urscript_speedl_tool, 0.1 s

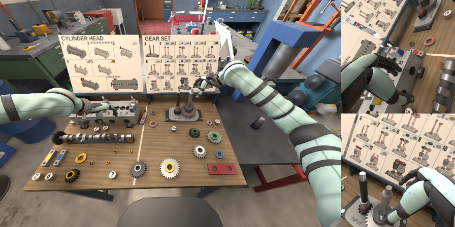R 127 356 467, -50 87 -3, -7 0 100, 45, tips 13 -1 103, 13 76 100, 5 36 62. L -287 419 338, 1 100 0, -48 0 -88, 51, tips 13 -8 104, 20 -71 105, 5 -71 105. Base. Head -1 41. Camera 549, 0 75 66, 100 0 0

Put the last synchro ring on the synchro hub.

speedl(in_tool([0.158, -0.014, -0.183, 0.06, 0.00, -0.12]), a=5) # right
rq_move(127) # right
set_thumb([0.000, 0.012, -0.010]) # right
set_index([0.000, 0.000, 0.000]) # right
set_middle([0.000, 0.000, 0.000]) # right
speedl(in_tool([0.000, 0.000, 0.000, 0.00, 0.00, 0.00]), a=5) # left
rq_move(92) # left
set_thumb([0.000, 0.000, 0.000]) # left
set_index([0.000, 0.000, 0.000]) # left
set_middle([0.000, 0.000, 0.000]) # left
set_base([0.000, 0.000, 0.00])
set_head([0.00, 0.00])
